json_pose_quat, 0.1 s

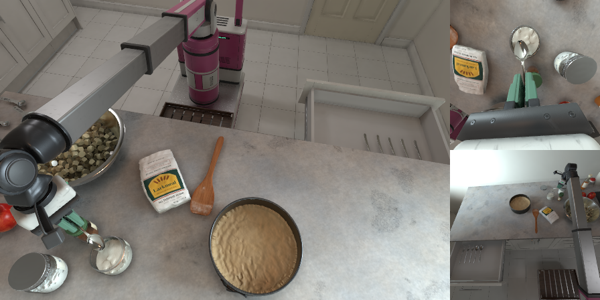R 1163 43 324, 11 19 -98, 88 -48 1, 6. Camera 1256 385 857, -54 -8 -84, -19 98 2
{"arm": {"position": [1.163, 0.043, 0.324], "rotation": [0.054, -0.855, -0.507, -0.096], "gripper": 0.006}}

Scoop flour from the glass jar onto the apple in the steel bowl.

{"arm": {"position": [1.178, 0.047, 0.326], "rotation": [-0.016, -0.824, -0.566, 0.018], "gripper": 0.000}}
